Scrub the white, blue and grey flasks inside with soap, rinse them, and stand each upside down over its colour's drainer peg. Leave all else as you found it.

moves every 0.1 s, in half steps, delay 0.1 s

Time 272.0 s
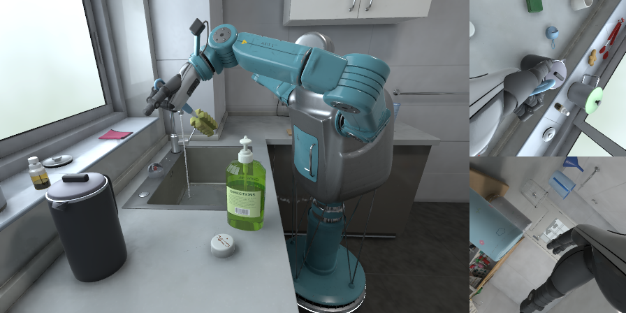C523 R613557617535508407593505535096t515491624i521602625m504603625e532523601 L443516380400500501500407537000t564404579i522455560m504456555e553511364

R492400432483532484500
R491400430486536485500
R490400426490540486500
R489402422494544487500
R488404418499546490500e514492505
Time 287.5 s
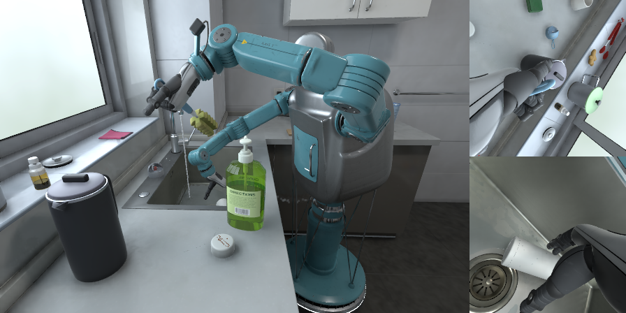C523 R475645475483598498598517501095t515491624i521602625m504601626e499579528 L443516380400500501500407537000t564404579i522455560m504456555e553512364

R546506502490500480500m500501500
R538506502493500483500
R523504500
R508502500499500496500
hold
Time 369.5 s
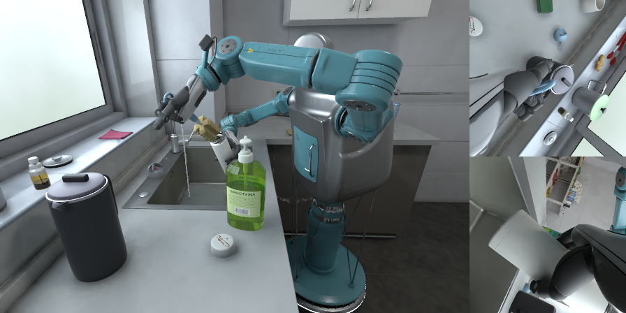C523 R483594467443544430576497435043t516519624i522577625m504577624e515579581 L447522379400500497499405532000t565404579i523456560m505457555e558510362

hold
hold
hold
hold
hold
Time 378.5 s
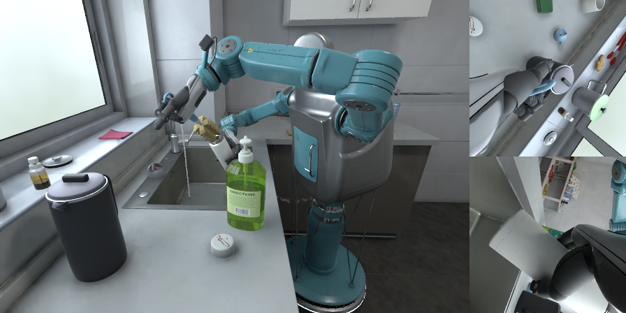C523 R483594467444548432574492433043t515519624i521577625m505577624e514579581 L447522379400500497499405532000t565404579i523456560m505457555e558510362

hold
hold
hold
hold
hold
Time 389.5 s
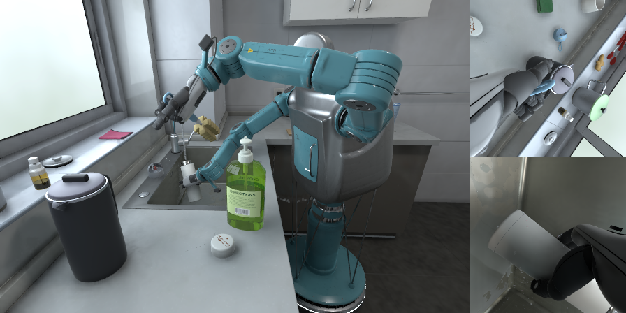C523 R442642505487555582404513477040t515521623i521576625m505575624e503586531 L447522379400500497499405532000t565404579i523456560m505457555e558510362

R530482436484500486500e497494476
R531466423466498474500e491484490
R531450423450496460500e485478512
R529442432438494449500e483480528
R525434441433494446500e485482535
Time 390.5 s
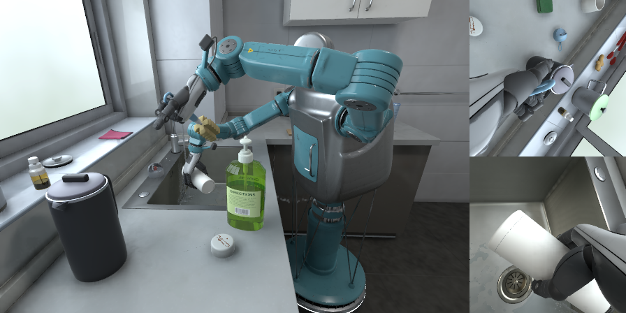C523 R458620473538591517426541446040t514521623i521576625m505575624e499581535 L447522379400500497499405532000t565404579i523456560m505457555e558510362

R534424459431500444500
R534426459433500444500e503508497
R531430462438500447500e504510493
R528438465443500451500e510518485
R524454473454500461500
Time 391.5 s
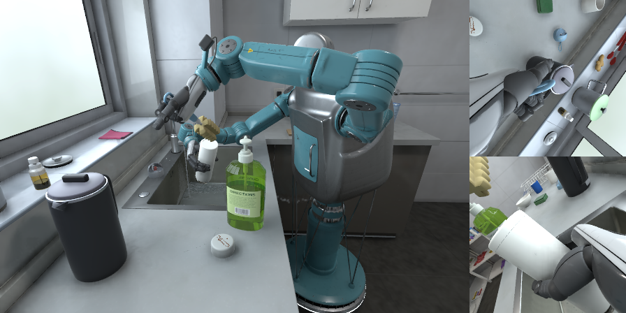C523 R472592455587530460453523415040t513521623i521576624m505575624e503586531 L447522379400500497499405532000t565404579i523456560m505457555e558510362

R480538524538502533500
R473552530551502544500
R468562536560500552500
R466568541565500555500
R466570541565500555500
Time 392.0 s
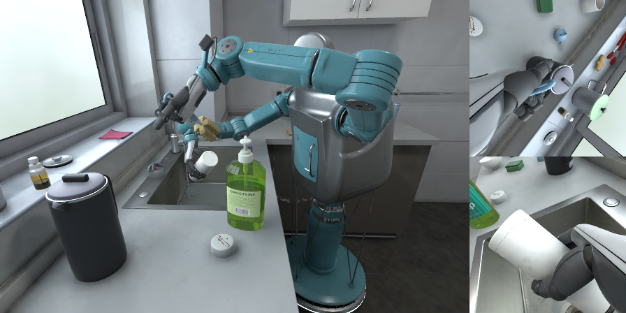C523 R466605463571567478442536427040t514521623i521576624m505575624e500582535 L447522379400500497499405532000t565404579i523456560m505457555e558510362

R467568540565502555500
R469568540567502556500
R470568541567502556500
R472566543567504554500
R473564547567504554500
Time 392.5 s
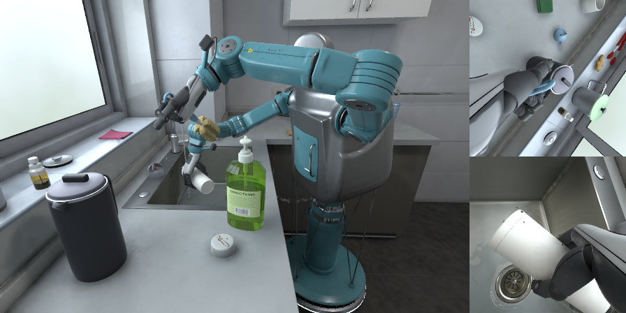C523 R456625476529591528421539452040t515521623i521576624m505575624e498579535 L447522379400500497499405532000t565404579i523456560m505457555e558510362

R473562553567506554500
R473558559566506552500e514514461
R472548570556504547500
R469536577543502536500
R472522570524502520500
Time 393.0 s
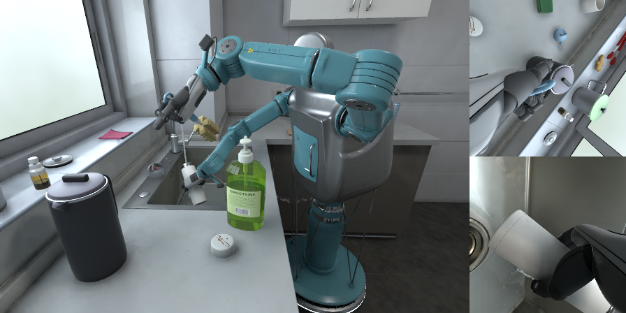C523 R448638491495568573406521474040t515521623i521576624m505575624e501583527 L447522379400500497499405532000t565404579i523456560m505457555e558510362

R476508554
R486500531
hold
hold
hold
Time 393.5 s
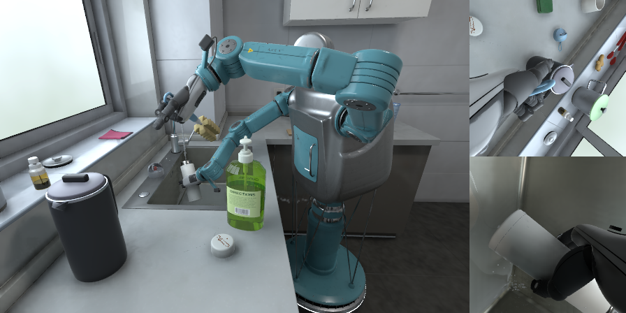C523 R441642505488555583403513477040t515521623i521576624m505575624e502585531 L447522379400500497499405532000t565404579i523456560m505457555e558510362

hold
hold
hold
hold
hold
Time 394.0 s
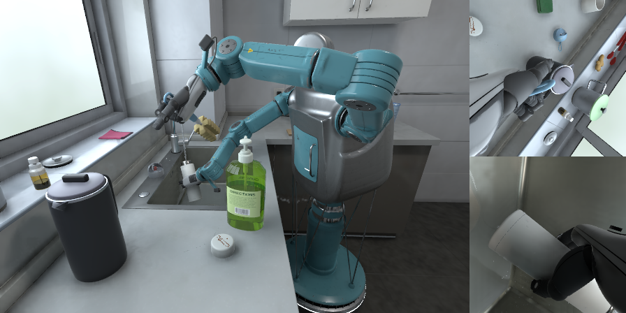C523 R441642505488555583403513477040t515521623i521576624m505575624e502585531 L447522379400500497499405532000t565404579i523456560m505457555e558510362

hold
hold
hold
Rt504537487i499472493m500488497
hold
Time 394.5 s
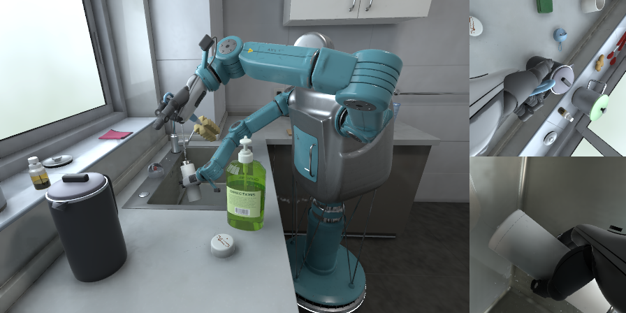C523 R441642505488555583403513477040t515521623i521576624m505575624e502585531 L447522379400500497499405532000t565404579i523456560m505457555e558510362

hold
hold
hold
hold
hold
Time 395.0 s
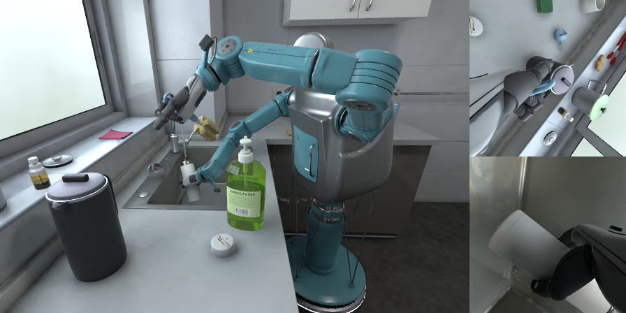C523 R441642505488555583403513477039t515521623i521576624m504574625e502585531 L447522379400500497499405532000t565404579i523456560m505457555e558510362

hold
hold
hold
hold
hold
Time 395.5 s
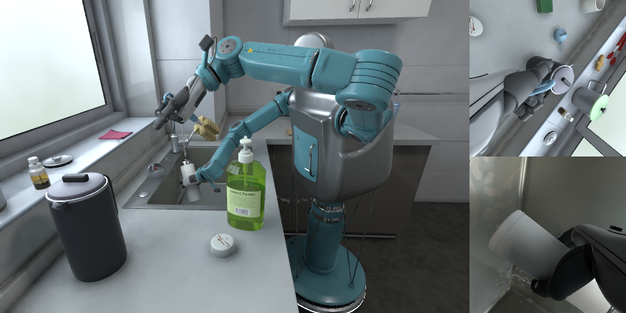C523 R441642505488555583403513477039t515521623i521576624m504574625e502585531 L447522379400500497499405532000t565404579i523456560m505457555e558510362

hold
hold
hold
hold
hold
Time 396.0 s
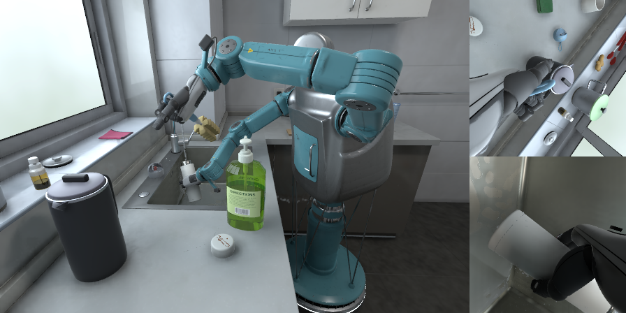C523 R441642505488555583403513477039t515521623i521576624m504574625e502585531 L447522379400500497499405532000t565404579i523456560m505457555e558510362

hold
hold
hold
hold
hold
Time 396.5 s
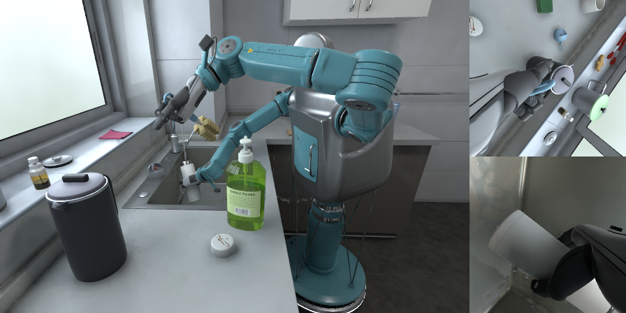C523 R441642505488555583403513477039t515521623i521576624m504574625e502585531 L447522379400500497499405532000t565404579i523456560m505457555e558510362

hold
hold
hold
hold
hold
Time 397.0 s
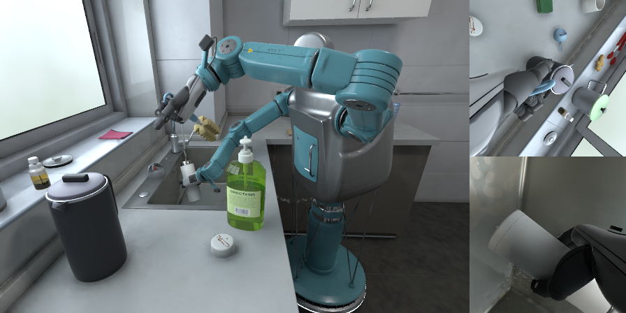C523 R441642505488555583403513477039t515521623i521576624m504574625e502585531 L447522379400500497499405532000t565404579i523456560m505457555e558510362

hold
hold
hold
hold
hold
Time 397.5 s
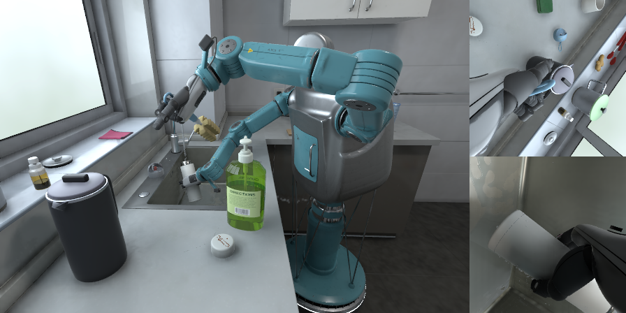C523 R441642505488555583403513477039t515521623i521576624m504574625e502585531 L447522379400500497499405532000t565404579i523456560m505457555e558510362

hold
hold
hold
hold
hold
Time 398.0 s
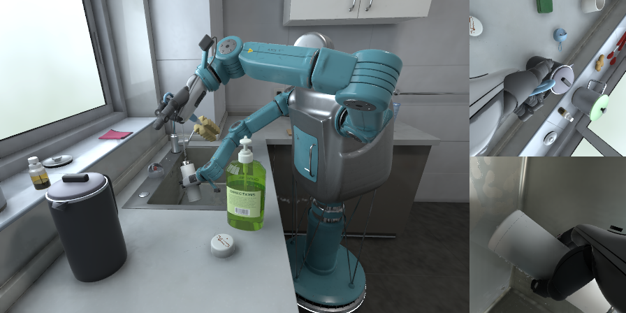C523 R441642505488555583403513477039t515521623i521576624m504574625e502585531 L447522379400500497499405532000t565404579i523456560m505457555e558510362

hold
hold
hold
hold
hold
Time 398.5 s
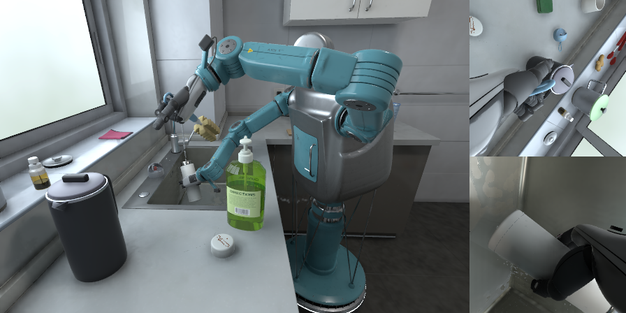C523 R441642505488555583403513477039t515521623i521576624m504574625e502585531 L447522379400500497499405532000t565404579i523456560m505457555e558510362

hold
R503496495
R511496478
R521494457496498499500
R528482436482498486500
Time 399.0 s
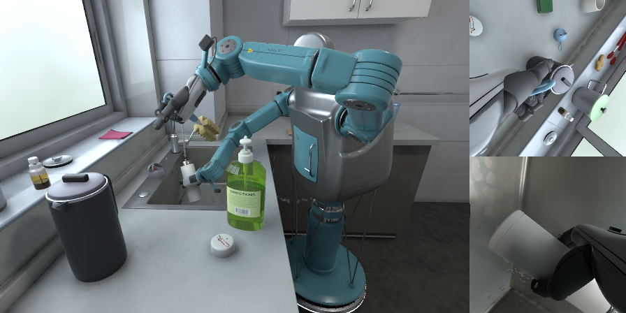C523 R442642503488555583403513477039t515521623i521576624m504574625e502585530 L447522379400500497499405532000t565404579i523456560m505457555e558510362

R531468423467498472500
R531452423452496459500
R529442432439496450500
R526434443431496446500
R526430449431494446500
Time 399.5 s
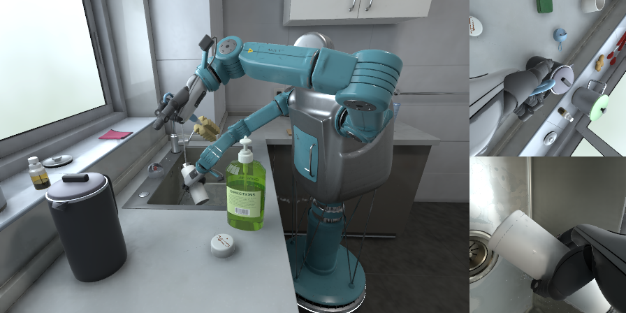C523 R451634484505580560410530467039t515521623i521576624m504574625e500582530 L447522379400500497499405532000t565404579i523456560m505457555e558510362

R529428455431496446500
R530426457431496446500
R531426460431498444500
R533424460431498444500
R532426458433500444500
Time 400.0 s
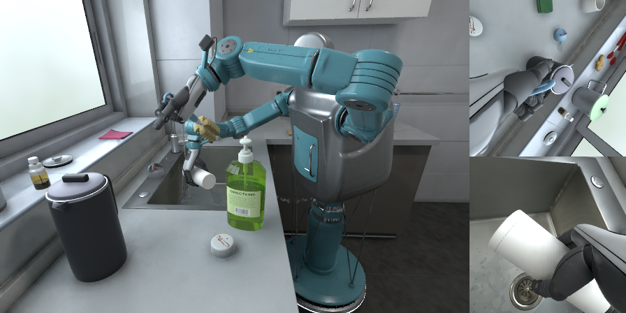C523 R460616470547588506431541441039t514521623i521576624m504574625e499581536 L447522379400500497499405532000t565404579i523456560m505457555e558510362

R533426460433500444500
R533432462438500447500
R530440467443500451500
R524454473456500460500
R518468481469500471500
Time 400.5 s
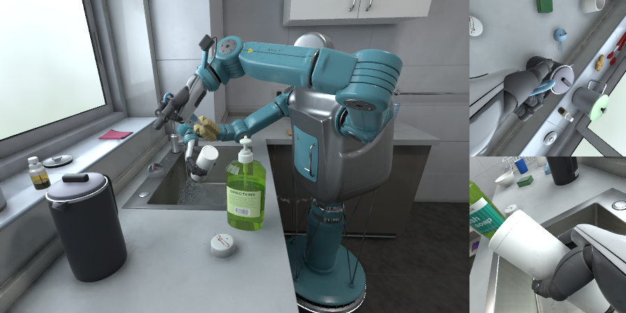C523 R470596458582546465449529419039t514521623i521576624m504574625e502585531 L447522379400500497499405532000t565404579i523456560m505457555e558510362

R509482489484500486500
R503494497m500487496
hold
hold
hold
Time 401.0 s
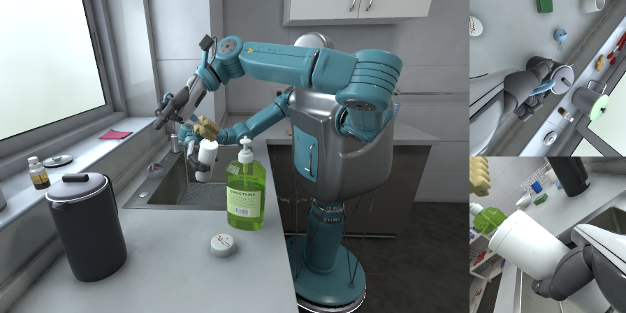C523 R472591455587529460453523415039t514521623i521576624m504574625e504587529 L447522379400500497499405532000t565404579i523456560m505457555e558510362

hold
hold
hold
hold
Rt507537488
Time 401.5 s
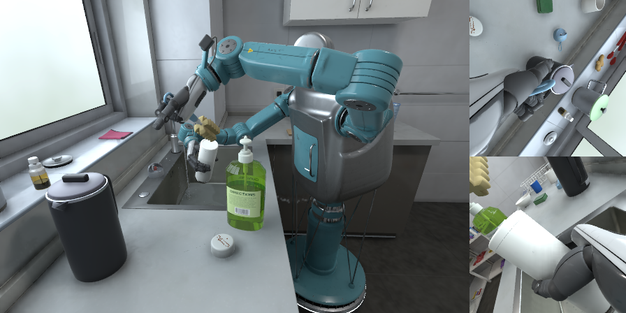C523 R472592455587529460452523415039t514521623i521576624m504574625e504587529 L447522379400500497499405532000t565404579i523456560m505457555e558510362

hold
hold
hold
hold
hold
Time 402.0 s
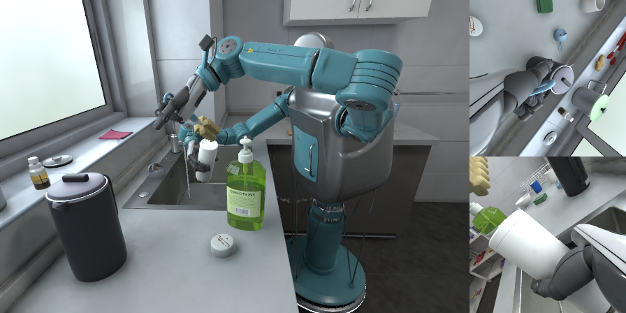C523 R472592455587529460452523415039t515521623i521576624m504574625e504587529 L447522379400500497499405532000t565404579i523456560m505457555e558510362

hold
hold
hold
hold
hold
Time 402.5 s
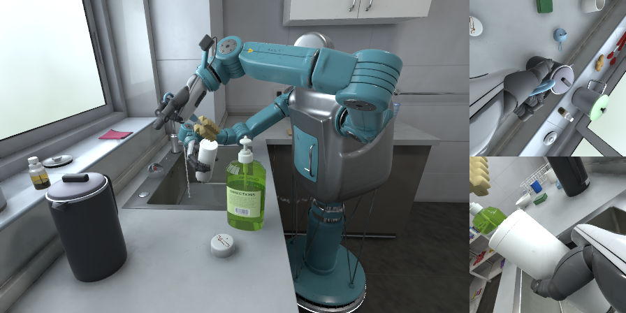C523 R472592455587529460452523415039t515521623i521576624m504574625e504587529 L447522379400500497499405532000t565404579i523456560m505457555e558510362

hold
hold
hold
hold
hold
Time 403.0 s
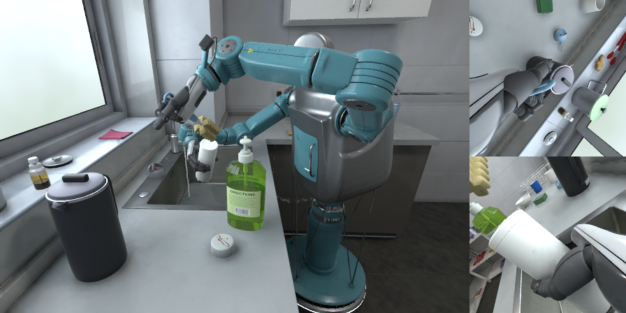C523 R472592455587529460452523415039t515521623i521576624m504574625e504587529 L447522379400500497499405532000t565404579i523456560m505457555e558510362

hold
hold
hold
hold
hold
